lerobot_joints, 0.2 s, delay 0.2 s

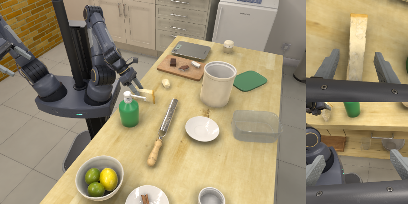R joints -51 -12 -26 101 24 75 118, 304 -63 288, 3 80 -61, 99 -9 -7, 110. L joints 37 -53 -1 151 129 -44 73, 132 411 53, 19 59 -79, 98 -11 16, 58. Torso joints 521. Camera 1068 608 823, -74 -10 -67, -12 99 -1
{"right_j1.pos": -50.5, "right_j2.pos": -11.9, "right_j3.pos": -25.8, "right_j4.pos": 100.8, "right_j5.pos": 24.4, "right_j6.pos": 75.3, "right_j7.pos": 117.9, "right_grip.pos": 100, "left_j1.pos": 37.0, "left_j2.pos": -53.0, "left_j3.pos": -0.7, "left_j4.pos": 150.9, "left_j5.pos": 128.8, "left_j6.pos": -44.2, "left_j7.pos": 72.7, "left_grip.pos": 53, "t1.pos": 521.0}

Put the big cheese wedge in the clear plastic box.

{"right_j1.pos": -50.5, "right_j2.pos": -11.9, "right_j3.pos": -25.8, "right_j4.pos": 100.8, "right_j5.pos": 24.4, "right_j6.pos": 75.3, "right_j7.pos": 117.9, "right_grip.pos": 100, "left_j1.pos": 37.4, "left_j2.pos": -52.6, "left_j3.pos": -1.1, "left_j4.pos": 151.5, "left_j5.pos": 127.8, "left_j6.pos": -43.1, "left_j7.pos": 73.3, "left_grip.pos": 46, "t1.pos": 521.0}
